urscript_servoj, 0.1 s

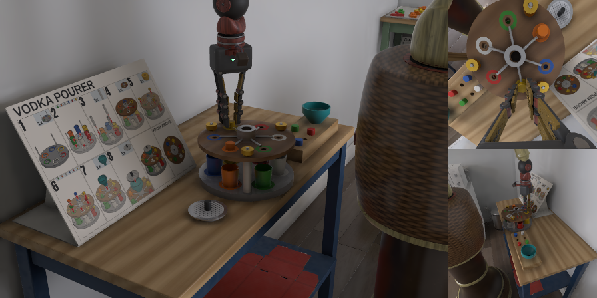R joints 3 43 4 120 1 13 44, 511 -25 957, 0 0 -100, 74 67 0, 19. Torso joints 410. Camera 37 1176 1448, 35 -84 -41, -93 -38 -1
servoj([0.0552, 0.7510, 0.0695, 2.0869, 0.0131, 0.2329, 0.7691])
rq_move(218)
set_torso([0.410])

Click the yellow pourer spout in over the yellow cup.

servoj([0.0553, 0.7778, 0.0768, 2.0711, 0.0162, 0.2222, 0.7665])
rq_move(236)
set_torso([0.409])
